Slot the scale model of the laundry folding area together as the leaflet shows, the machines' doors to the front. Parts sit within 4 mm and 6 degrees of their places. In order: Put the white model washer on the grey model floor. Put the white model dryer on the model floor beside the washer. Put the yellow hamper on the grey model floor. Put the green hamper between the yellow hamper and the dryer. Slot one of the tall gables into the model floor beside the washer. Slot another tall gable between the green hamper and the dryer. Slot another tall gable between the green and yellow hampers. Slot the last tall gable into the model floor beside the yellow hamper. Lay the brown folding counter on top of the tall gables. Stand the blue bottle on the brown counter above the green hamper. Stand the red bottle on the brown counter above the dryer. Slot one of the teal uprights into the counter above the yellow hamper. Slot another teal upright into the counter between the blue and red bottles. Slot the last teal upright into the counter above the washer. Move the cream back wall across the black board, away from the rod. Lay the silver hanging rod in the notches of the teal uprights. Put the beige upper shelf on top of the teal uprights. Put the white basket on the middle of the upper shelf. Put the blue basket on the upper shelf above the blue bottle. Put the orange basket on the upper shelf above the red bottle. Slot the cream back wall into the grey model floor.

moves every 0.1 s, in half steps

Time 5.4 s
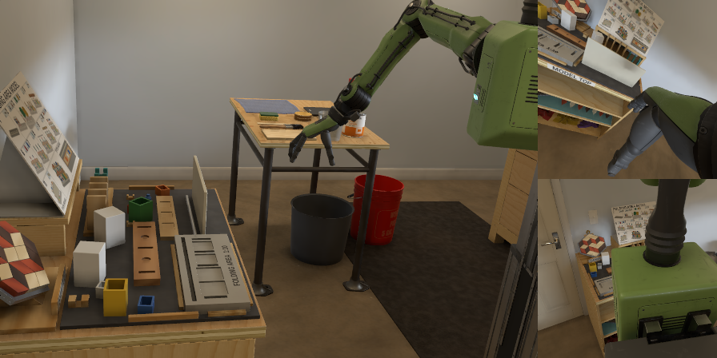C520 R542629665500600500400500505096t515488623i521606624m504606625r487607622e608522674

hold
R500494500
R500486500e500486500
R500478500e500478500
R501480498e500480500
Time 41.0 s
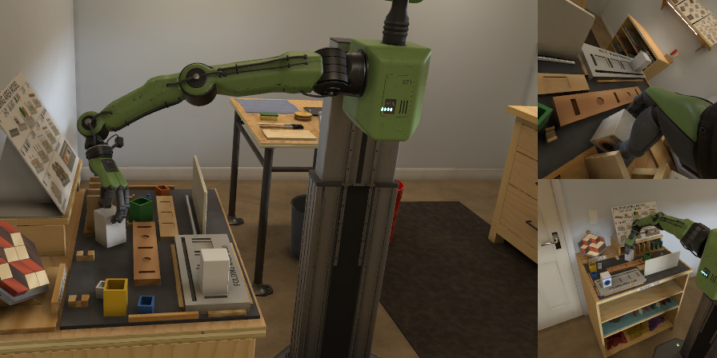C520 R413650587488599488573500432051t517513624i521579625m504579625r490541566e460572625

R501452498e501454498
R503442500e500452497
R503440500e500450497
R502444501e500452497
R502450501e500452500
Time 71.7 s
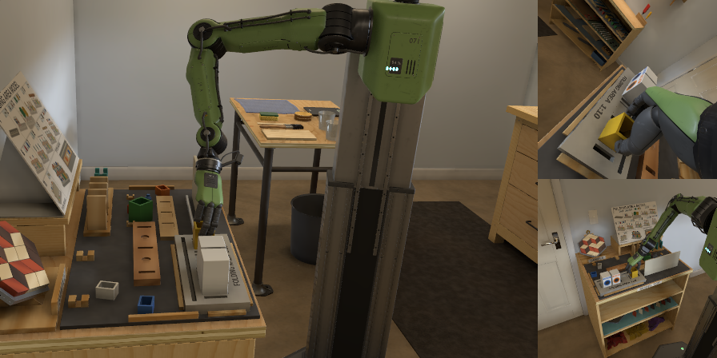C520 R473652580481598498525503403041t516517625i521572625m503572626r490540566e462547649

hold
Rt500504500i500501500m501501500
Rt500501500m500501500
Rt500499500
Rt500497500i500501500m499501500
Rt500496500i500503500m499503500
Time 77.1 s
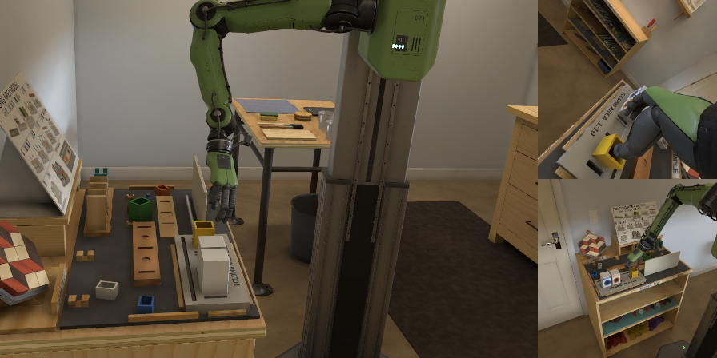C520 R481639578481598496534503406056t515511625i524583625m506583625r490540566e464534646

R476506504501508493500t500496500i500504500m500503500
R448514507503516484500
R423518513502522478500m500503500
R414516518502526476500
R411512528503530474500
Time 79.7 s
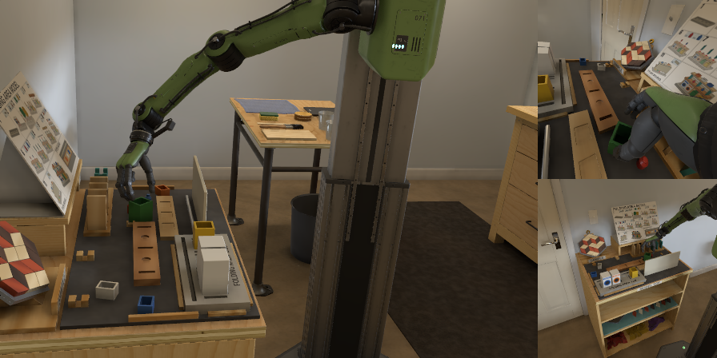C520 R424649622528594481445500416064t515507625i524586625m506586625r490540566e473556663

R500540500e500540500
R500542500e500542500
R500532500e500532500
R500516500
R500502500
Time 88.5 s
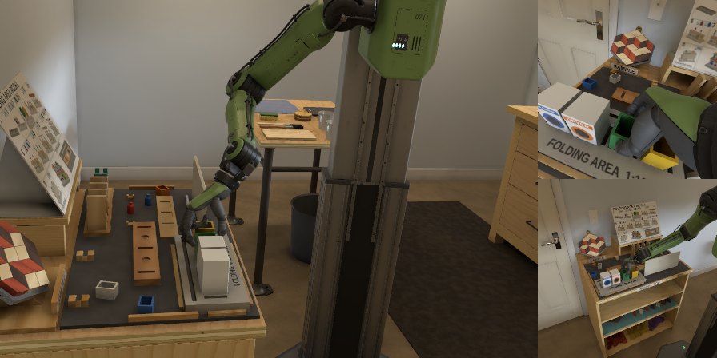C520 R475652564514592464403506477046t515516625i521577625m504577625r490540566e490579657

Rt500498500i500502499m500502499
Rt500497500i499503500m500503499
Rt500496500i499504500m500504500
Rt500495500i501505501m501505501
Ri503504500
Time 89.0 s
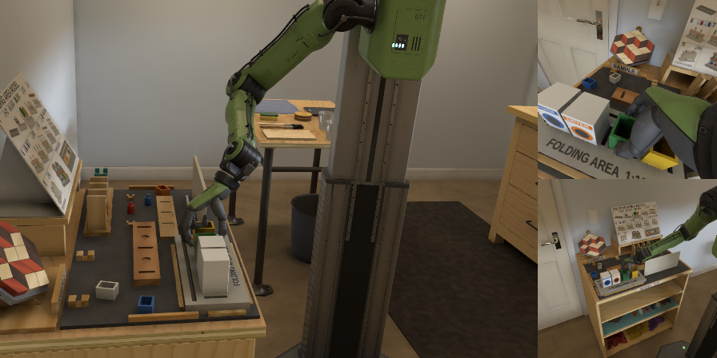C520 R475652564514592464403506477055t515511625i520581625m504582625r490540566e490579657

Ri503503500m502503500
hold
Ri501501500m501501500
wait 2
R501478498499500502500
R501460498499500504500
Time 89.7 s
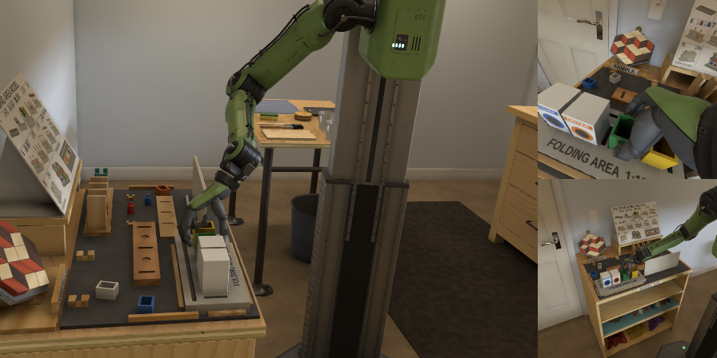C520 R475651564514592464403505477060t515509625i524584625m506585625r490540566e489578657

R501458498499498504500
R503472500497500503500
R502486501499500502500
hold
hold
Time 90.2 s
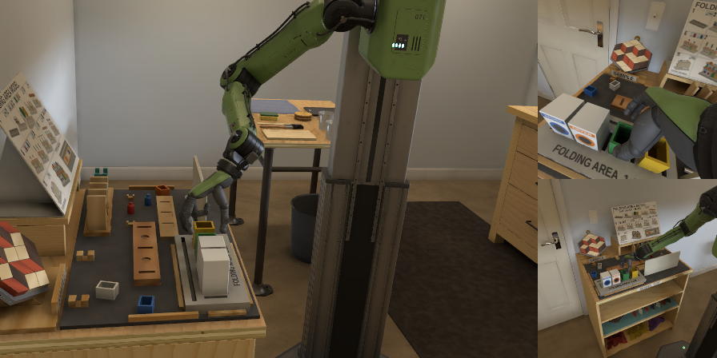C520 R475644564511592463403503477060t515509625i524584625m506585625r490540566e485574658

hold
hold
R483496499501490506500t500504500i500496500m500496500
R463492498503480512500t500511500i500488500m500488500
R446488500505472517500t500511500i500488500m500488500
R439486500503468518500t500511500i500488500m500488500
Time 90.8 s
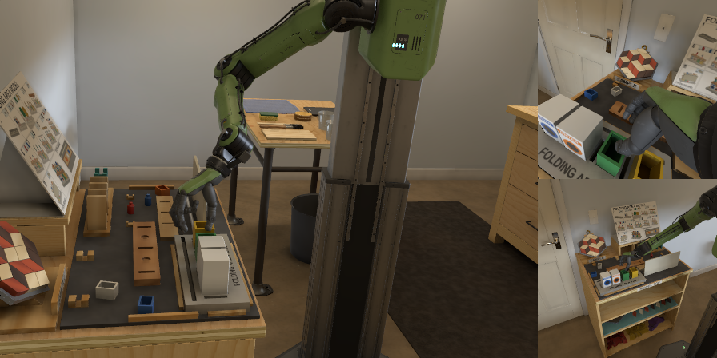C520 R469643564509593466406496465042t515518625i524574625m506575625r490540566e481569657

R434486499505466519500t500510500i500489500m500489500
R433486500506464518500t500510500i500495500m500495500
R435484501508464519500t500504500i500496500m500496500
R435482501509464518500t500501499i500499500m500499500
R436482503509466518500t500507498i500495499m500495499r500500499
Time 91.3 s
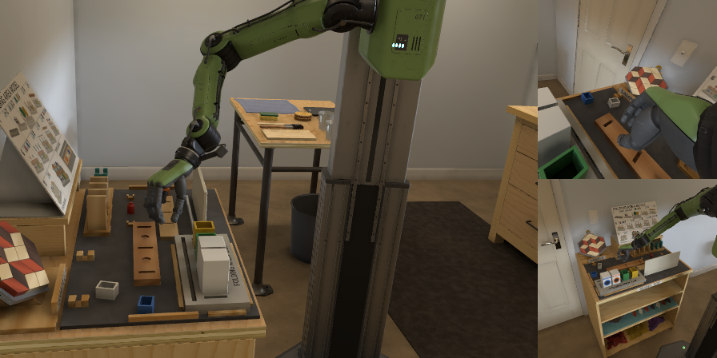C520 R450639565503597474426485435021t516528624i524564625m506564625r490540566e471555654

R434484506509466518500t499502500i500499500m500499500r499500500
R436484510510464516500t500506499i500497499m500498499r500500499
R436482513510464516500t500498501i500501501m500501501r500500501
R438480517510464516500
R437482521510466516500
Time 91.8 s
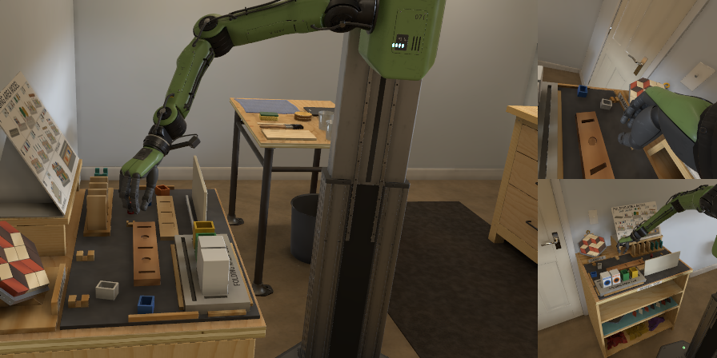C520 R433635568496598483453483414017t515531624i524563626m506563626r490540566e466544649

R439480528512466514500
R441480532513466516500
R443478536512464517500
R443478542510464516500
R446476549512464514500
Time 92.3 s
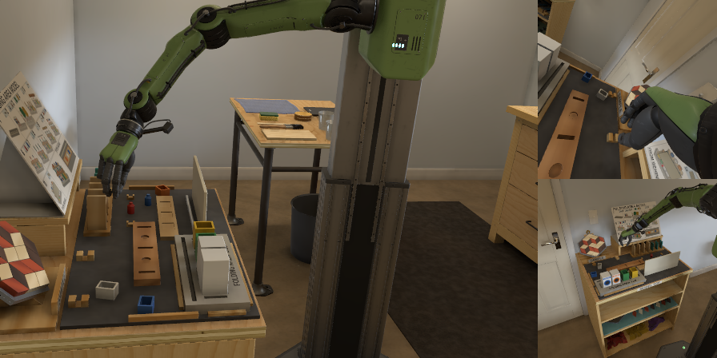C520 R418629578486598489484487402018t515530625i524563626m506563626r490540566e464538646

R449476554513466516500
R452474556512466517500
R454476560510466516500
R457476563509466518500
R461482564509468520500
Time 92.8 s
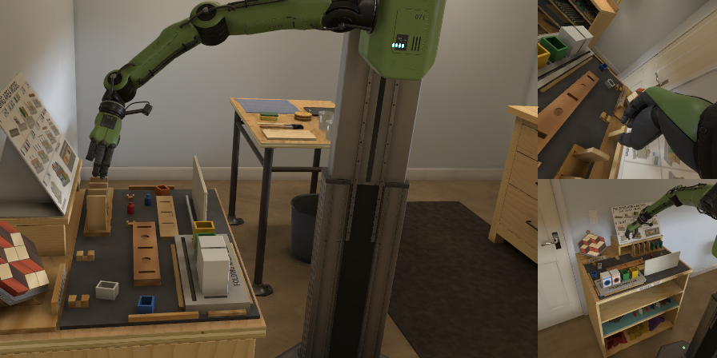C520 R405623593474596492516497401018t515530625i524563626m506563626r490540566e464536646

R474496548506478518500
R487510528503490512500
R497512510
hold
hold
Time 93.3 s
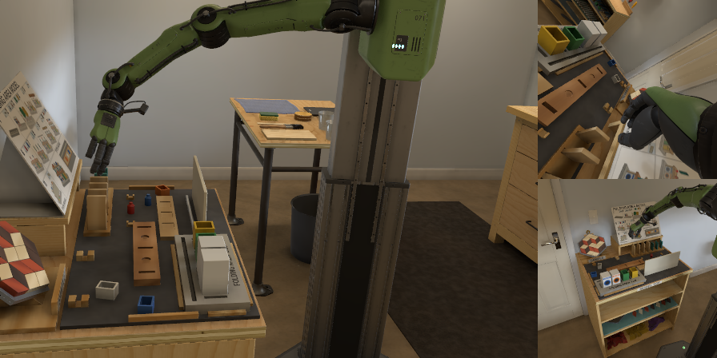C520 R402624598467594492523500403018t515530625i524563626m506563626r490540566e464538647

hold
hold
R500508500e502508501
R500524500e502524501
R500542500e502542501
R500554500e500550503
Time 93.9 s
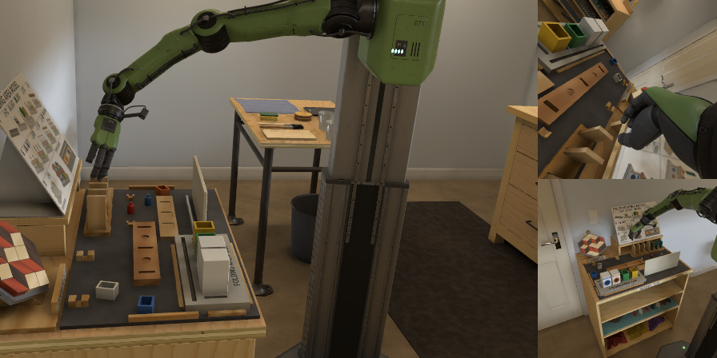C520 R402629598467594492523500403018t515530625i524563626m506563626r490540566e464542647

R498560499e502554504
R498558499500500500500e502554504
R498554499e500552503
R498546499e500546500
R498534499e498540496
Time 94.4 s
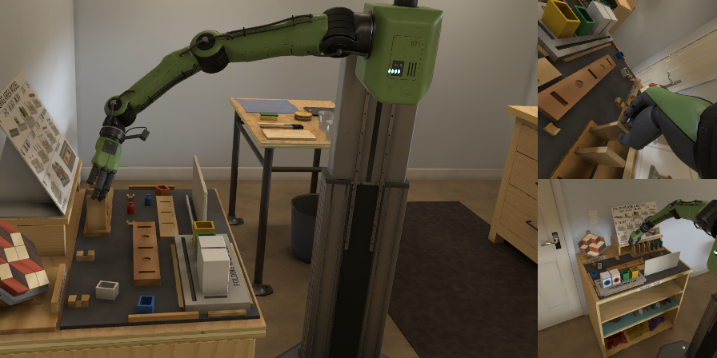C520 R402643598466594492522500403018t515530625i524563626m506563626r490540566e465555648

hold
hold
hold
hold
hold
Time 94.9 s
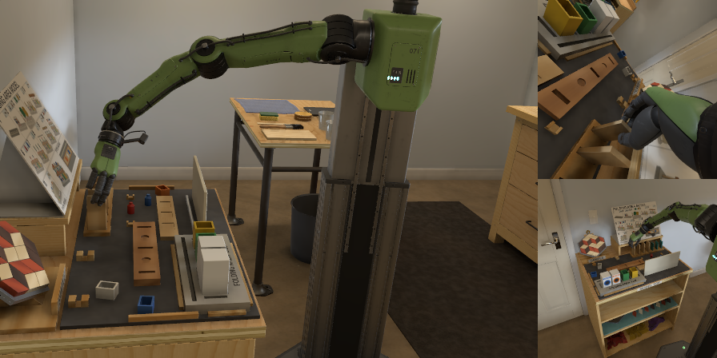C520 R402644598467594492523500403018t515530625i524563626m506563626r490540566e464558647

Rt500508500i497494500m498494500
Ri497492500m498492500
hold
Ri500497499
Rt500504499i500496498m499497498
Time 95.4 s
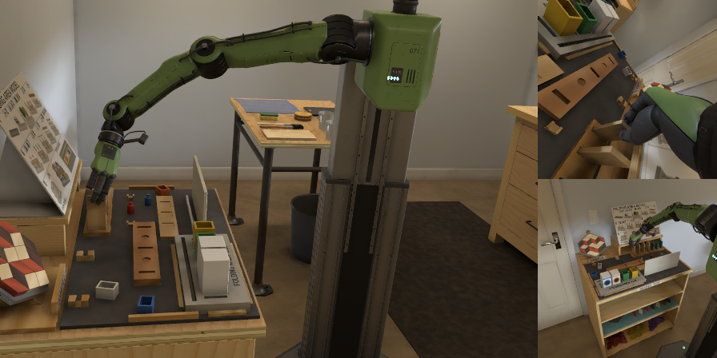C520 R402645598467594492523500403006t515535625i521557626m504557626r490540566e464558647

Rt500507498m499496497
Rt501509497i500495498m500495497
Rt501511496i500494497
Rt501512495
Rt500513495i499493498m501495498
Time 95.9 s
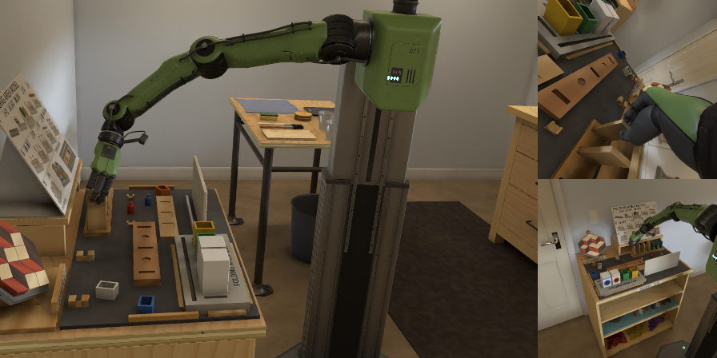C520 R402645598467594492523500403004t515536625i522556625m504556625r490540566e464558647

hold
hold
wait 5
R500496500
R500486500e500486500
R500474500e502474501
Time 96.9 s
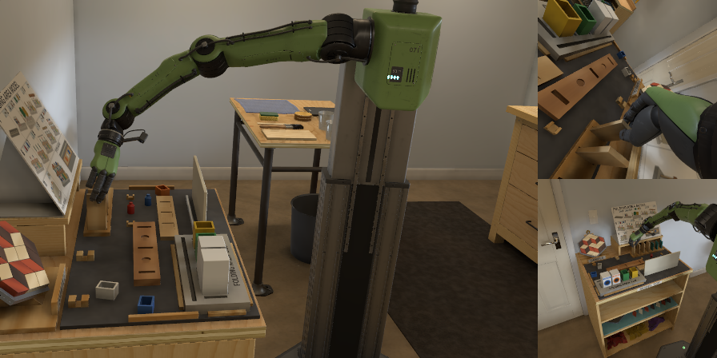C520 R402643598467594492523500403004t515537624i521556626m504556625r490540566e464557647

R502470501e502470501
R504480501e500480503
hold
R500500500
hold
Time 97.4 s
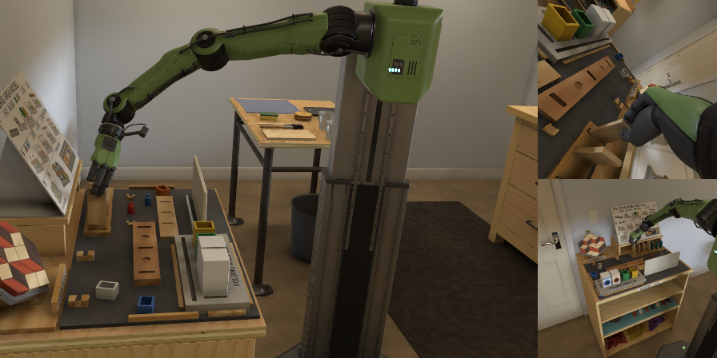C520 R402640598467594492523500403004t515537624i521556626m504556625r490540566e464553647

hold
R511492473500498497500
R524486445498498496500
R537480419499496494500
R544480410499496494500
